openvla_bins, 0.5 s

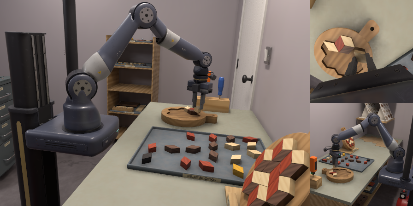R 208 15 1165, -4 96 27, 77 20 -60, 28. Base. Camera 404, 4 -96 -27

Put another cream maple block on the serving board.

128 140 132 128 128 128 0 128 128 128
